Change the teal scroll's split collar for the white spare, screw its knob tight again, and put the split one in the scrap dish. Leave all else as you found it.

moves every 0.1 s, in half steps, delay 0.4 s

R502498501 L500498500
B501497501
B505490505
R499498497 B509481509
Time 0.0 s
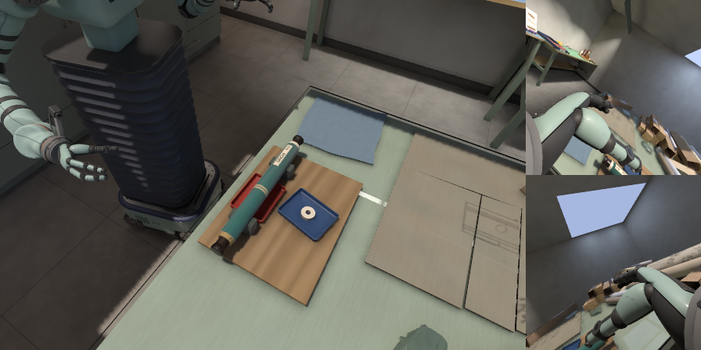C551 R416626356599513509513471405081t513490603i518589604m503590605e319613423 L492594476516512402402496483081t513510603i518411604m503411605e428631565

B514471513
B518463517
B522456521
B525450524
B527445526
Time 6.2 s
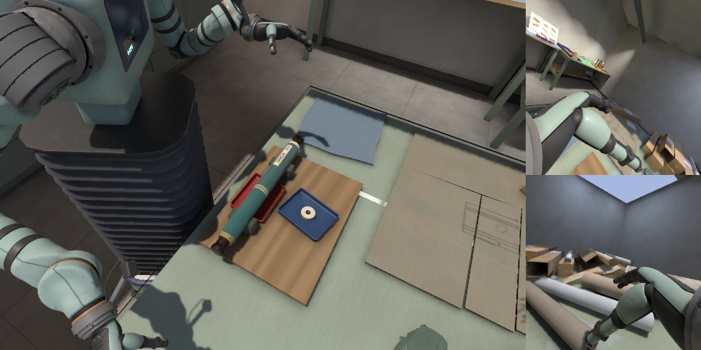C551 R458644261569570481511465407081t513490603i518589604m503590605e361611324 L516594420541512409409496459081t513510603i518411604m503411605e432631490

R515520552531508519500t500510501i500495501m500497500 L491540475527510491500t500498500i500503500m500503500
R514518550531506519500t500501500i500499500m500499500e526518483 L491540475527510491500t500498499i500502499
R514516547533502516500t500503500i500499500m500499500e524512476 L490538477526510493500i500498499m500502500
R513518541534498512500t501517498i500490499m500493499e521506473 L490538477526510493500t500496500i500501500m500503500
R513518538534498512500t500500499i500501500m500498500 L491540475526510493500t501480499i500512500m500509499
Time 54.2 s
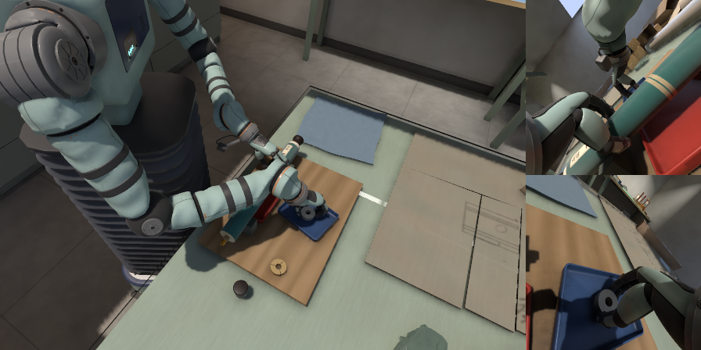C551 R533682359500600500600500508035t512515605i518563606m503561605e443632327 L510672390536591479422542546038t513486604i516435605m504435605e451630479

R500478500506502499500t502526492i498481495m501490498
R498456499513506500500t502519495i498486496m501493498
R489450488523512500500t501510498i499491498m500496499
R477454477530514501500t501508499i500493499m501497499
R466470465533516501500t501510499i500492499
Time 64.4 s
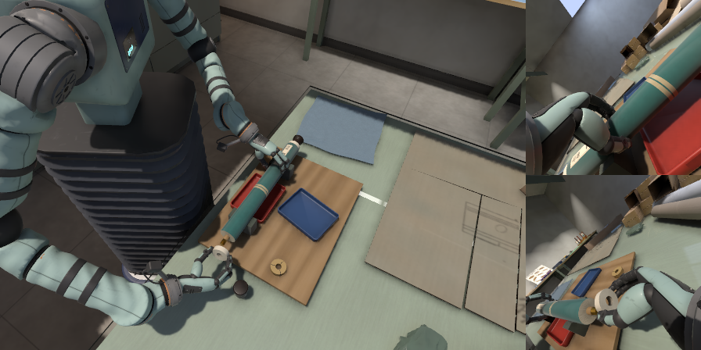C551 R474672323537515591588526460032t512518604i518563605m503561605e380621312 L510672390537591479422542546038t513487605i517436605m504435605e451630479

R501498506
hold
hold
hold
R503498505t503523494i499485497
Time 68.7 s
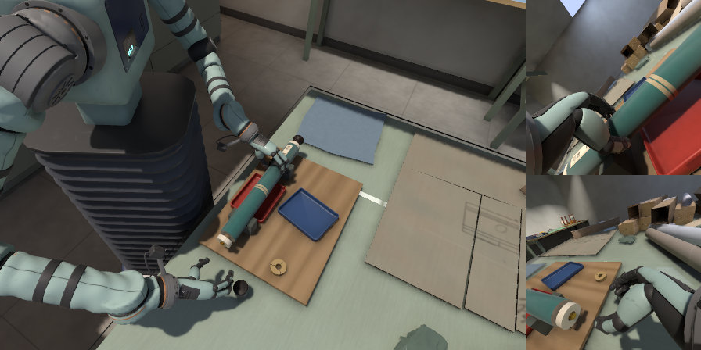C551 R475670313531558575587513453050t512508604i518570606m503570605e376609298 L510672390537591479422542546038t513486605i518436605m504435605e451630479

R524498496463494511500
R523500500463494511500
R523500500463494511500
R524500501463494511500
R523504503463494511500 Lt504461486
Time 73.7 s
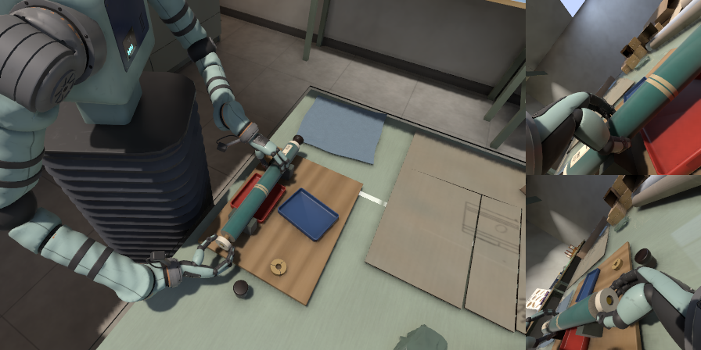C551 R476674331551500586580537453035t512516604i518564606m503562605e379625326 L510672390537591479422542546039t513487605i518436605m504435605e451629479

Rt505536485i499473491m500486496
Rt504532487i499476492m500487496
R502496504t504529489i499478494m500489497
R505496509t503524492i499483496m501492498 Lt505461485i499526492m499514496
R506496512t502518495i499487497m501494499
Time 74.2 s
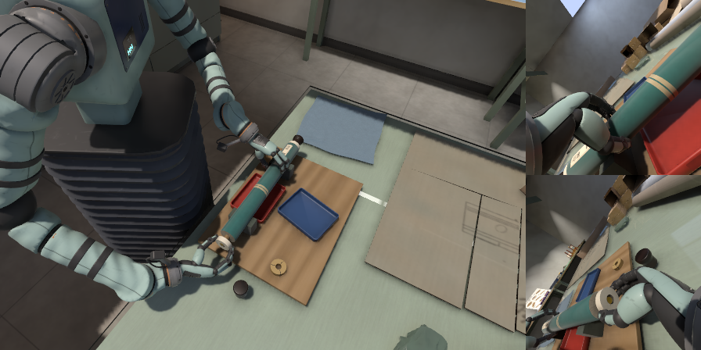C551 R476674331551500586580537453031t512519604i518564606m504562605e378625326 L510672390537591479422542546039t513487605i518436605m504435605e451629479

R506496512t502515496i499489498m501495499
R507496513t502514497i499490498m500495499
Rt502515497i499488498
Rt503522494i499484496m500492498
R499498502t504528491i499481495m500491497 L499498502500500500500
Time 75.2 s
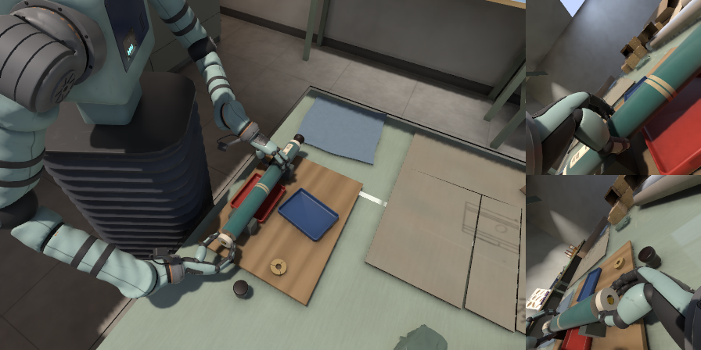C551 R477673332551500586580537453032t512518604i518563605m503561605e379625326 L510672391537591480422542546039t512487604i516436605m502435605e451629479

R500496503498500499500t501514497i500490498m501496499
R500496503498500496500t499500500i500499500m500499500
Rt500499500i500501500m500501500
Rt500499500i500502500m500502500 L500498500
Rt501499500i500503500m500503500
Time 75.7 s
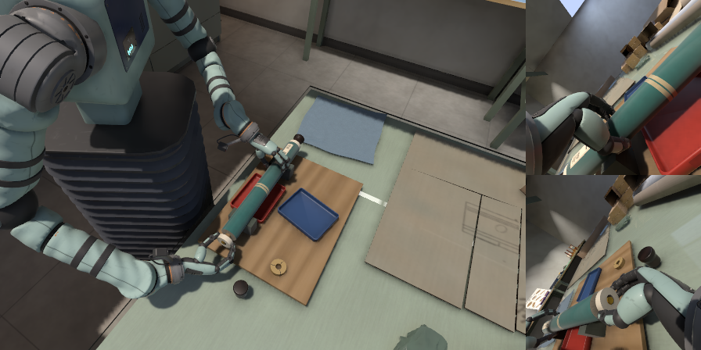C551 R477674332551500586580537453031t513518604i518563605m503561605e379625326 L510672391537591480422542546039t512487604i517436605m502435605e451629479

R498498499t500501500i500501500m500501500
R491496485493498502500t501494500i500505500m500506500
R486494473486496504500t500492500i500506500m500507500
R482494471477494507500t500493500i500504500
R486494473468492508500
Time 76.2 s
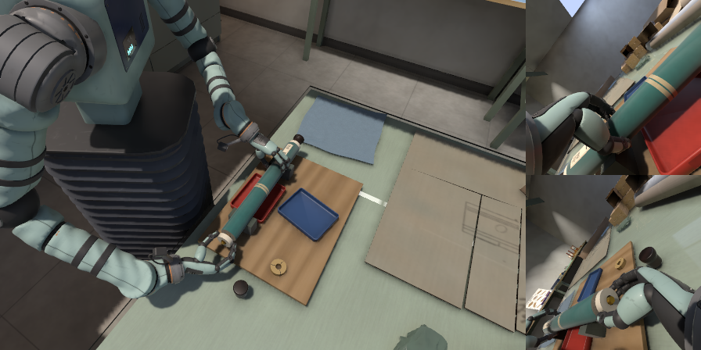C551 R477673332551500586580536453037t512515605i518566605m503563605e379626327 L510672391537591480422542546039t512487605i517436605m502435605e451629479

R490492474465490508500m501501500
R496488473465490508500
R503486474465490508500
R506486474467490509500
R507484475467490509500
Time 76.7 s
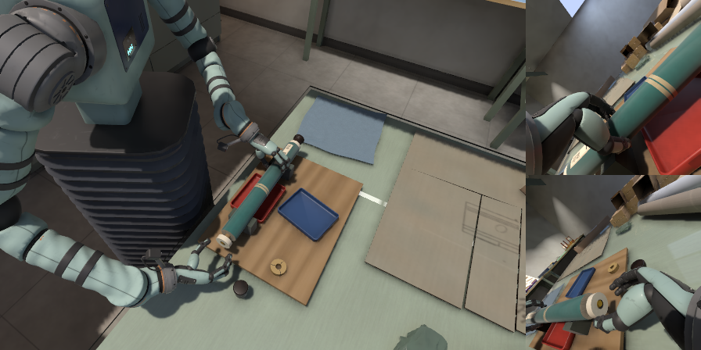C551 R473673325546520587581530450050t512508605i518571605m503570605e375622321 L510672390537591480422542546039t512487605i517436605m502435605e451629479

R507484475464490510500
R507484475464492510500
R509484476465490508500
R512486479465490508500e507492485
R513488480465490508500e504512508
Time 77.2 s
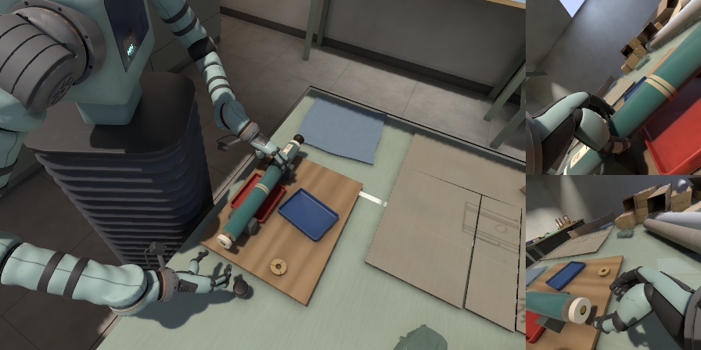C551 R473671318534552579584521450050t512508605i518571605m504570605e374613306 L510672390537591480422542546039t512487605i517436605m502435605e451629479

R518490481464490510500e510520513
R521492483464490510500e517524511
R524496489464492510500e523528510
R529496495465492508500e528532512 Lt504461485m501514496
R530498498465490508500
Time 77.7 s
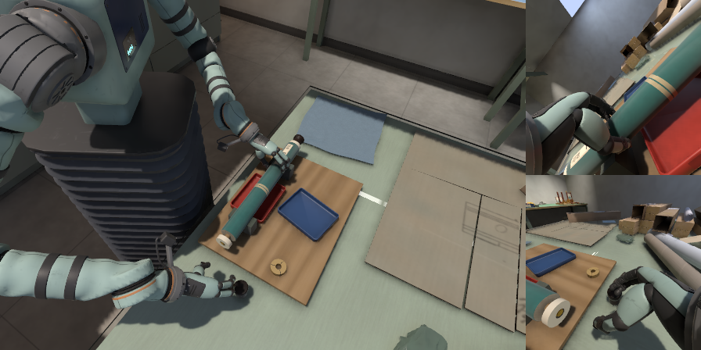C551 R476669310522577560587512453050t512508605i518571605m504570605e377607296 L510671390537591480422542546039t512487605i517436605m502435605e451629479

R530500501464490510500
R529504502464490510500
R528508504464490510500
R519514505464492510500
R511518506468492508500
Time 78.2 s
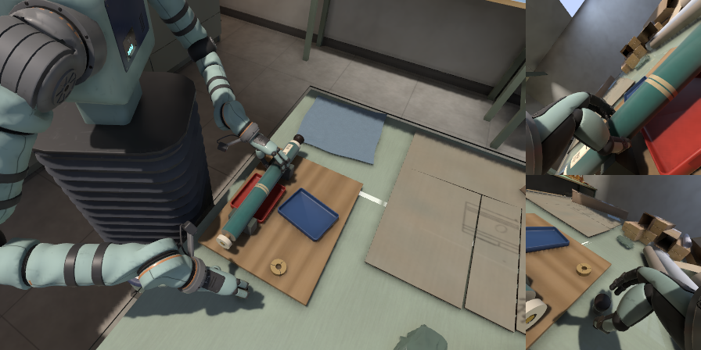C551 R483670307510594532591504458050t512508605i518571605m504570605e384615299 L510672390537591480422542546039t512487604i517436605m503435605e451629479

R505510504481494505500
hold
hold
hold
R499480502504502498500t500499500i500501500m500502500
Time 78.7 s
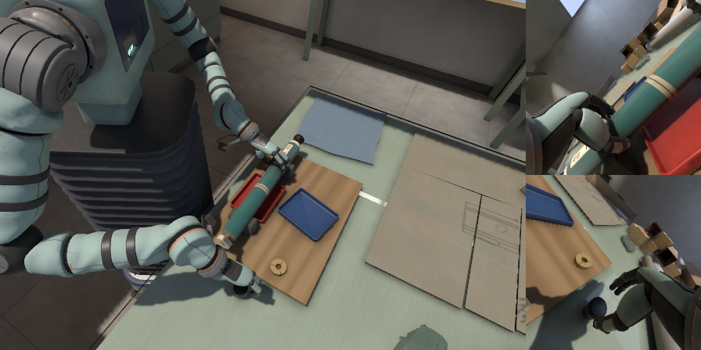C551 R489674306501600502594500465050t512508605i518571605m504570605e393623304 L510672390537591479422542546039t512487604i517436605m503435605e451629479

R497464500511504496500
R497464498522506495500
R497470498532508492500i500501500
R493476502535510492500
R487482507535510492500
R483492512536510490500
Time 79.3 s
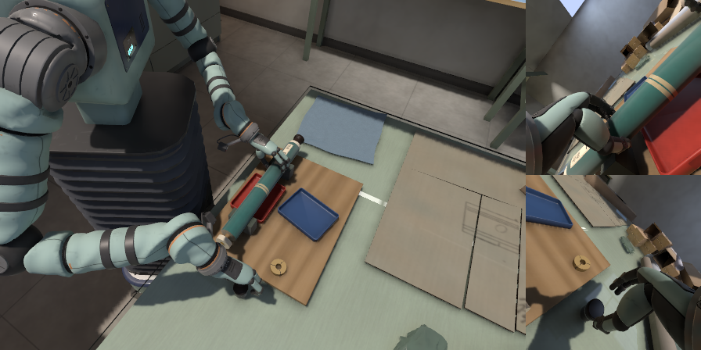C551 R488670306502600504593500464051t512507605i518571605m504572605e393622303 L510672390537591479422542546039t512487604i517436605m503435605e451629479

R479502514536510490500
R479506514534510489500
R480508515533510491500
R480510515535510492500
R480508515536508490500
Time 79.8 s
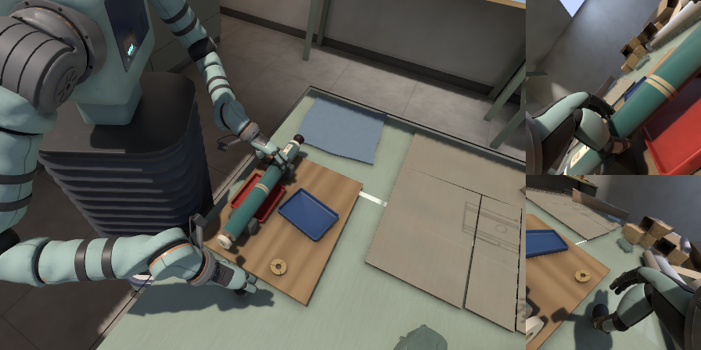C551 R486665308511593535590506457052t512507605i518572605m504572605e387617300 L510672390537591480422542546039t512487604i517436605m503435605e451629479

R479508517536508490500
R479510517535510492500e486488499
R480510515535510492500e487496507
R481510518535510492500e487506520
R479510517535510492500e485520542
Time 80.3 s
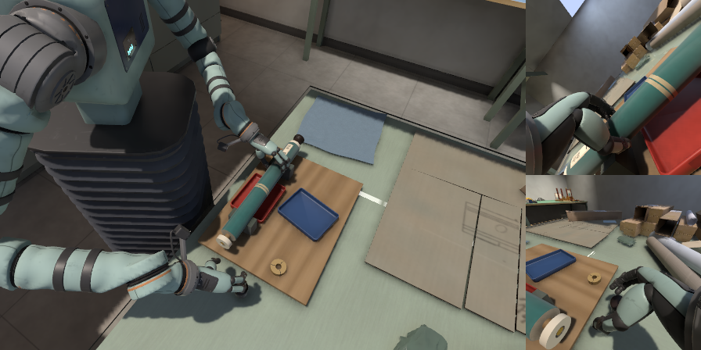C551 R481667313523575562587513452053t512507605i518572605m504572605e380613300 L510672390537591480422542546039t512487604i517436605m503435605e451629479

R479508517536510490500
R481508518536510490500
R484510520535510492500
R488510521535510492500
R494510523536510490500
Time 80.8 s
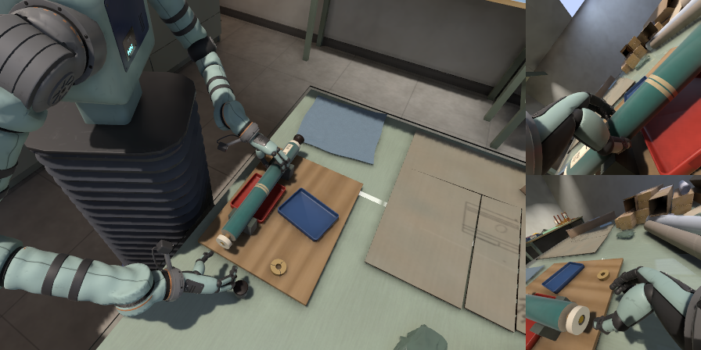C551 R476670317535549580583523450053t512507605i518572605m504572605e376613304 L510672390537591480422542546039t512487604i517436605m503435605e451629479

R500510526536510490500
R504508527532508492500
R509504525519506495500
R511500522
R509498520
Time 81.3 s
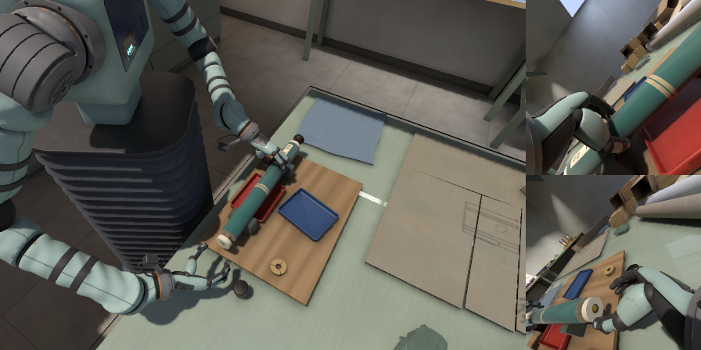C551 R472673323546515587581533451053t512507605i518572605m504572605e375621319 L510672390537591480422542546039t512487604i517436605m503435605e451629479

R511498519t500503500i500497500m500497500
R507498513t500508500i500492500m500492500
R504496508t500512500i500488500m500488500
Rt500504500i500495500m500494500
Rt501510498i500494499m500497499
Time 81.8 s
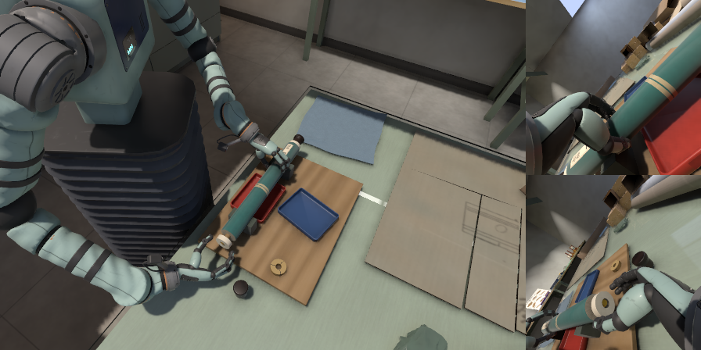C551 R475674329551500586580537453053t512507605i518572605m504572605e378625326 L510672390537591479422542546039t512487604i517436605m503435605e451629479

Rt502523494i499486496m500495498
Rt504536487i499477493m500489497
Rt504536486i499475492m500489497
Rt504537484i499473491m500487496
R500498503
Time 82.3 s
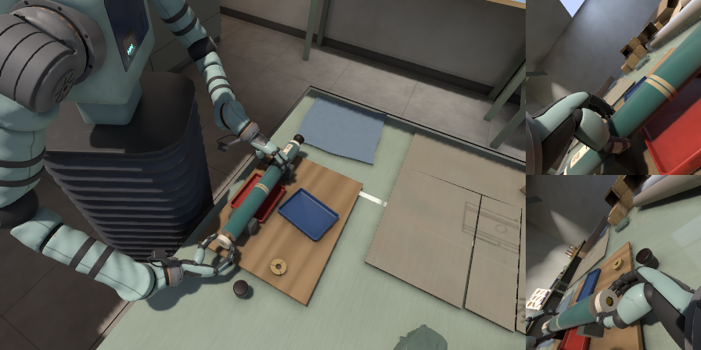C551 R476674331551500586580537453036t512515605i518564605m504563605e379625327 L510672390537591479422542546039t512487604i517436605m503435605e451629479

R503498505t504535486i499474492m501488497
R505496509t503532487i499477493m501489497
R504496511t503528490i499480495m501491498
R506496512t502523493i499484496m500493498
R507496513t502519495i500486497m500494498
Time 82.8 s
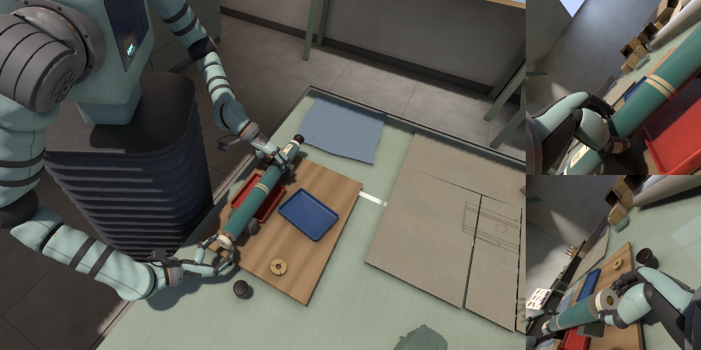C551 R476674331551500586580537453031t513518604i518562605m503561604e379625327 L510672391537591480422542546039t512487604i517436605m503435605e451629479

R507496513t502515497i500489498m500495499
Rt501514497i500490498m500496499
Rt502516497i499488498
Rt502521494i499485496m500494498
Rt503526492i499482495m501492498
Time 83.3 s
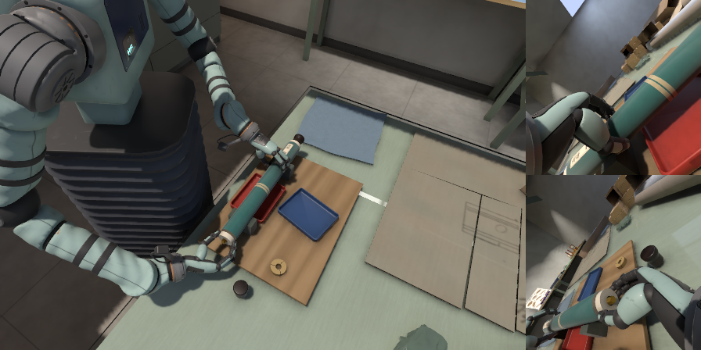C551 R477673334551500586580537453032t512517604i518562605m503561605e379626327 L510672391537591480422542546039t512487604i517436605m503435605e451629479

Rt501513497i500491498m500496499
R499498502500500497500t500499500i501500500m500500501
Ri500501500m500501500
R502498501498500499500t500498500i500502500m500502500
Rt500498500i500503500m500503500
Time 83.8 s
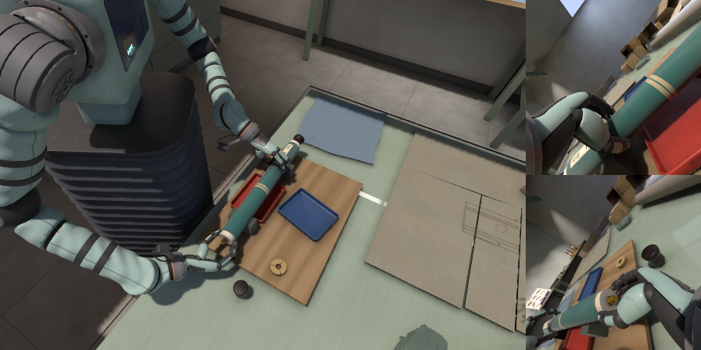C551 R478673334551500586580537453032t512517604i518562605m503561605e379626328 L510672390537591480422542546039t512487604i517436605m503435605e451629479

Rt500498500i500503500m500504500
R495496493497498500500t500494500i500505500m500506500
R486496479490496503500t500494500i499505500m500506500
R484496472483494505500m500505500
R486494473474492507500
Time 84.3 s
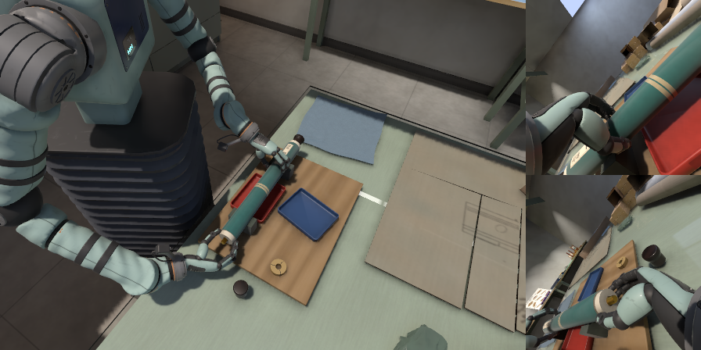C551 R478673334551500586581535452038t512514604i519565605m503563605e379626328 L510672391537591479422542546039t512487604i517436605m503435605e451629479

R489492476465492508500t501499500
R495490478465492508500
R502490478465490508500
R512492479464490510500
R516492480464490510500
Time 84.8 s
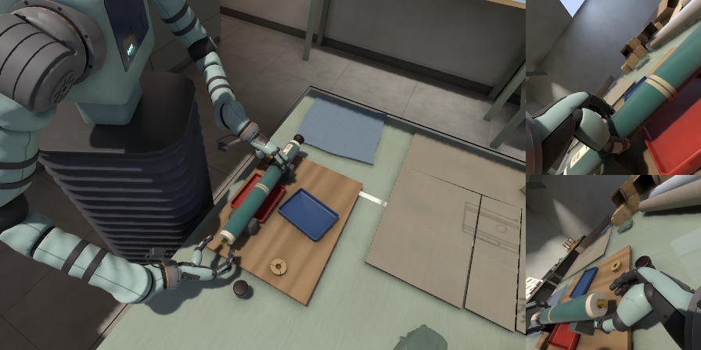C551 R474673328546517587582531451050t512508604i518570605m503570605e377623323 L510672390537591480422542546039t512487604i517436605m503435605e451629479

R518490481465490508500
R516490482467492509500
R518490484467492509500
R518490484464490510500
R516492482463490509500
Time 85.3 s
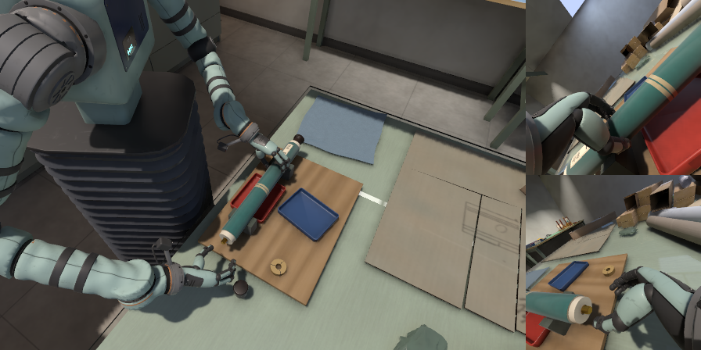C551 R476673321535549580584522450050t513508604i518570605m503570605e376616308 L510672390537591480422542546039t512487604i517436605m503435605e451629479

R516492482464490507500
R518492484464490510500
R518492484464492510500
R518490484465492508500
R517492485464490510500
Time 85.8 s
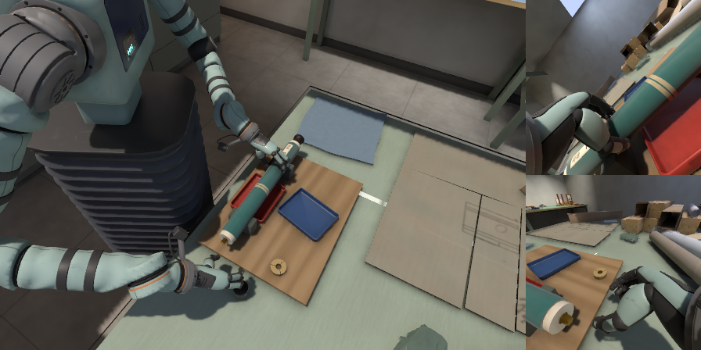C551 R481672316523575562587512452050t513508604i518570605m503570605e380613300 L510672390537591480422542546039t512487604i517436605m503435605e451629479

R517494485464490510500
R517494485465492508500
R517496485464490510500
R513504490466490511500
R508514496467490509500
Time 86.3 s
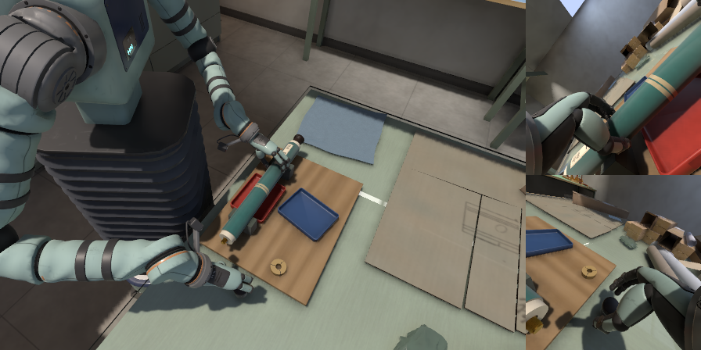C551 R485671310511593534590505457050t513508604i518570605m503570605e386618302 L510672390537591480422542546039t512487604i517436605m503435605e451629479

R504514501472492506500
hold
R499498502497500500500
hold
hold
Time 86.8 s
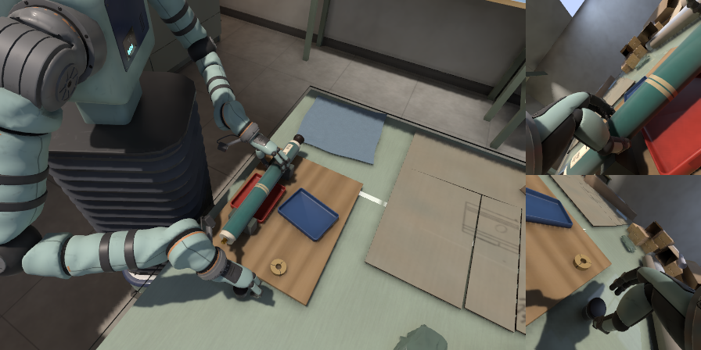C551 R489674306501600503594500465050t513508604i518570605m503570605e393622303 L510672390537591480422542546039t512487604i517436605m503435605e451629479

R496510505
R495522506
R496522505
R498516503
R499514502
R500512500t500503500i500497500m500497500
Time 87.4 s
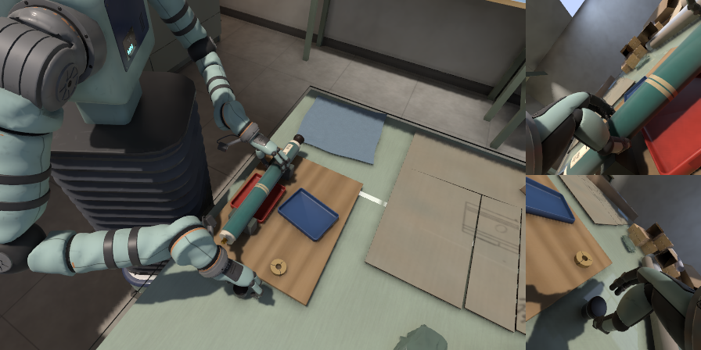C551 R488675306500600500594500465050t513508604i518570605m503570605e393623305 L510672390537591480422542546039t512487604i517436605m503435605e451629479

R499508502t500509500i500492500m500492500
R499502502t500512500i500488500m500488500
Rt500512500i500489500m500489500
R502498501t500504500i500497500m500499500
Rt501516496i500490497m500497499
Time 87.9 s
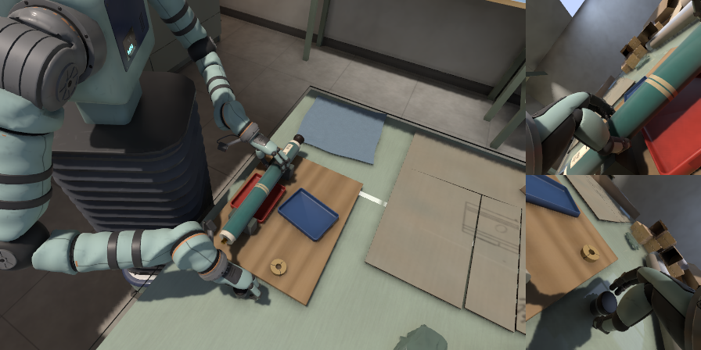C551 R488681306500600500594500465050t513508604i518570605m503570605e393624306 L510672390537591480422542546039t512487604i517436605m503435605e451629479

R499498502t503530489i499481494m500493497
Rt504536484i499475491m501489496
R499496502m501489496
R499494502t504535484i499472489m501486495
R499480502507502498500t504533485i499473490
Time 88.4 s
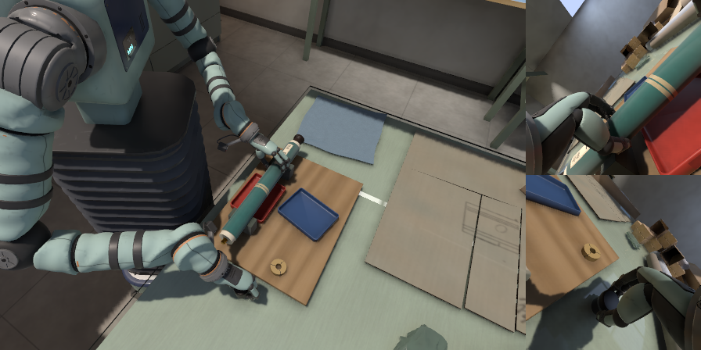C551 R488682307500600500594500465030t513518605i518561605m503561605e394625307 L510672390537591480422542546039t512487604i517436605m503435605e451629479

R498466499515504497500t504530487i498476491m500488496
R498462496525506494500t505524491i496481494m500492498
R498462496530508491500t504517495i501486497m501495499
R497464495533508491500t503512497i499490498m501497500
R493468492534508489500t503510498i498491498m501497499
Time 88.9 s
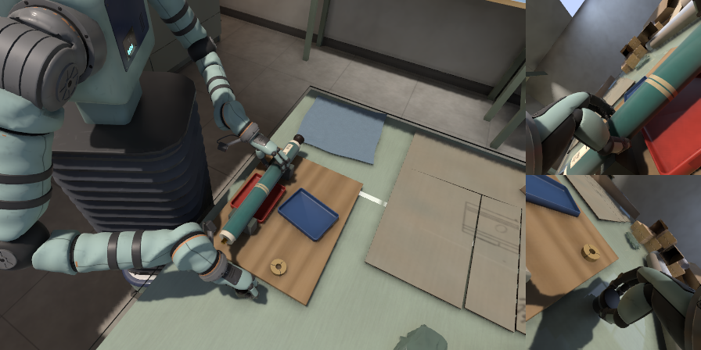C551 R488680307501600502594500465025t511522604i521559605m504558604e393624306 L510672390537591480422542546039t512487604i517436605m503435605e451629479

R488474486534510489500t502508498i498491498m501498499
R482480481535510492500
R477486481536508490500t501513497i499488497m500497499
R473492486534508489500t501519495i499485496m500495498
R473500499533508491500t501521494i499484495m500494498e477472487
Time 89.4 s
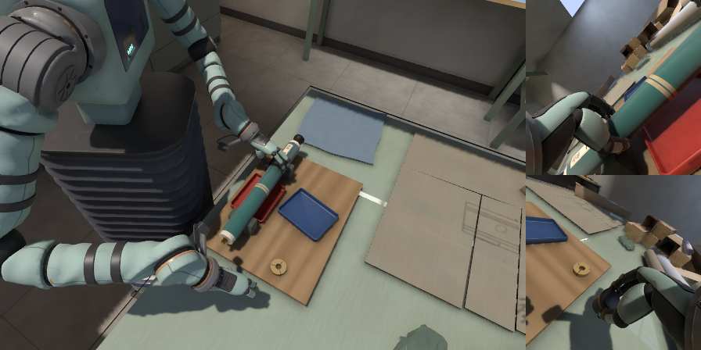C551 R488671306510595530591503459027t513520604i518560605m503558605e389617299 L510672390537591480422542546039t512487604i517436605m503435605e451629479

R476504514533508491500
R477506523534510489500t502521494
R479508524534510489500
R479510524535510492500
R480508525536508490500
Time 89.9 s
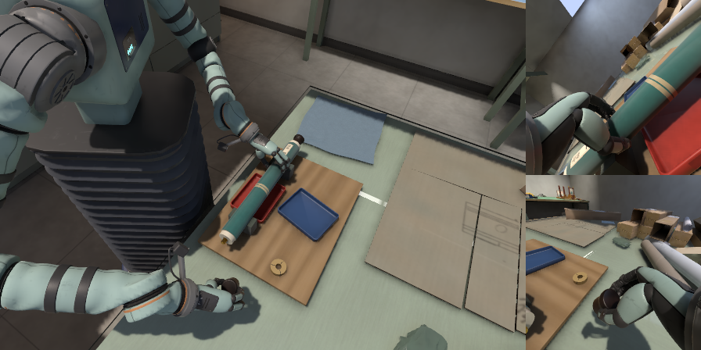C551 R482668303522579558588510453027t513520604i517559605m503558604e383607292 L510672390537591480422542546039t512487604i517436605m503435605e451629479

R482506526534508489500
R482506526534508489500t502520494i500485496
R480508528534508489500
R480508528534510489500
R482508526535510492500
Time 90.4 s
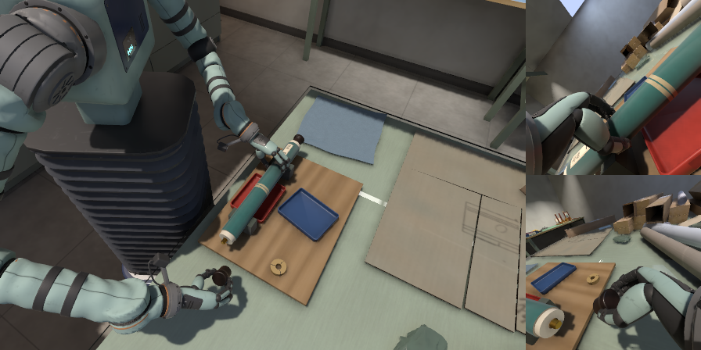C551 R476670309534554577585518450026t513520604i517559605m503558604e377611299 L510672390537591480422542546039t512487604i517436605m503435605e451629479

R483510528535508492500t502519495i499486496m501495499
R492508529534508489500
R499504527530508491500e515526542
R502502517519504495500e512516527
Rt501518495i499487496m500496498
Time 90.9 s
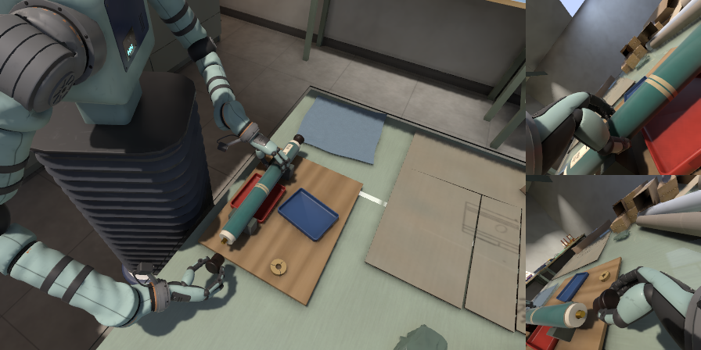C551 R471672317546522586582526450026t513520604i518559605m503558604e375619315 L510672390537591480422542546039t512487604i517436605m503435605e451629479

Ri499487497
Rt501517496
R499496502t502518495
hold
R499498504
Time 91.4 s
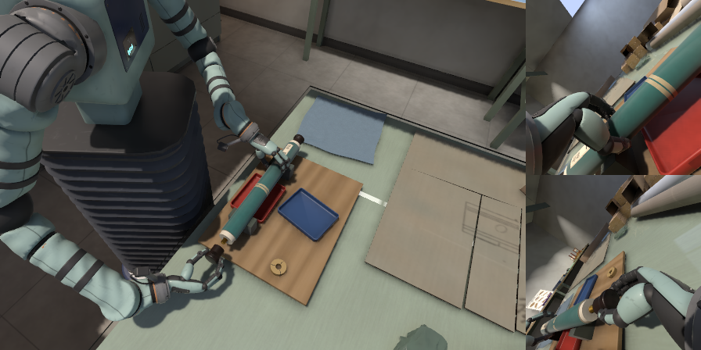C551 R471673322551500586582532452027t513520604i518559605m503558605e378624324 L510672391537591479422542546039t512487604i517436605m503435605e451629479

R502498507504502498500
R504498511507502498500
R506498512505502497500
R506496512502502497500
R506496512502502497500
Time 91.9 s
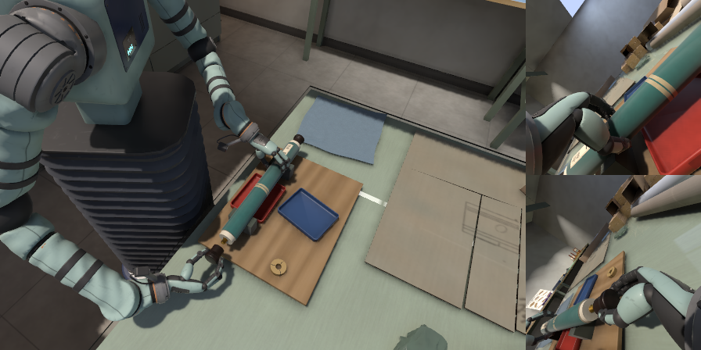C551 R470673322551500586582532452027t512520604i517559605m503558604e378624324 L510672390537591480422542546039t512487604i517436605m503435605e451629479

R504498511
R505498509
R505496509
hold
R500498503
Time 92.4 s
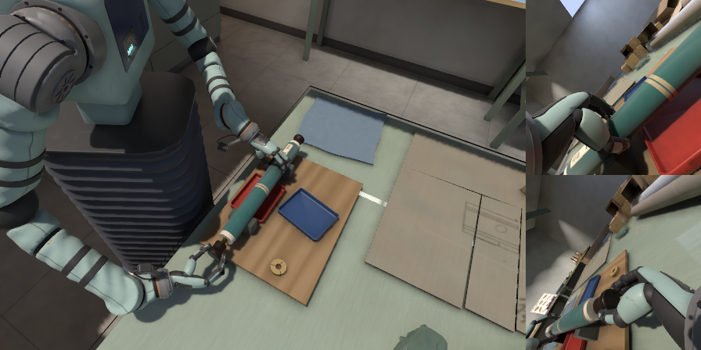C551 R472673325552494585582531452027t512520604i517559605m503558604e379626327 L510672390537591480422542546039t512487604i517436605m503435605e451629479

R500498503
hold
hold
Ri500486496
R500496503503500505500
